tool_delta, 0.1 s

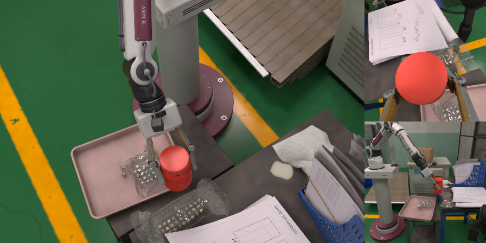R -73 1094 530, 25 79 -56, -91 0 -42, 74. Camera 1233, -5 85 52, 100 5 0

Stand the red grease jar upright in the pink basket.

R477566481493500509490
